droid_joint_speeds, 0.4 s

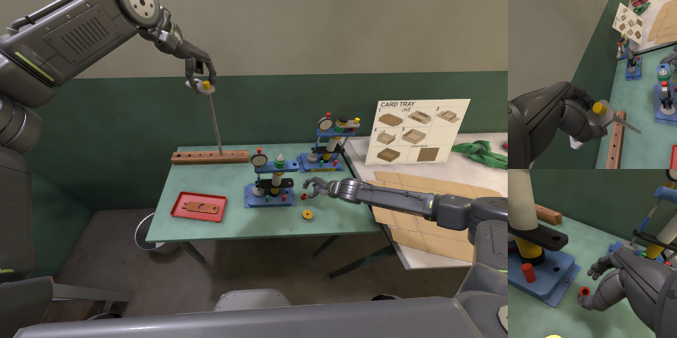R joints 60 62 -101 93 32 -12 83, 514 -257 58, 2 43 -90, 100 -1 2, 37, tips 13 14 104, 20 64 105, 6 64 105, -9 34 55, -18 33 50. L joints 107 32 -87 71 103 -69 -5, 624 111 470, -1 0 -100, -70 72 0, 35, tips 14 -14 105, 19 -61 105, 4 -61 105, -8 -36 47, -18 -35 43. Torso joints 783. Base. Head -3 50. Camera 132 -5 688, 64 -3 -77, -5 -100 0

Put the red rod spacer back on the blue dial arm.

[-0.05, -0.02, 0.03, -0.04, -0.02, 0.02, 0.00, 0.54, 0.000, 0.000, 0.000, 0.000, 0.000, 0.000, 0.000, 0.000, 0.000, 0.000, 0.000, 0.000, 0.000, 0.000, 0.000, 0.00, 0.00, 0.00, 0.00, 0.00, 0.00, 0.00, 0.75, -0.004, 0.000, 0.000, 0.000, 0.000, 0.000, 0.000, 0.000, 0.000, 0.000, 0.000, 0.000, 0.000, 0.000, 0.000, 0.000, 0.000, 0.000, 0.000, 0.00, 0.00]
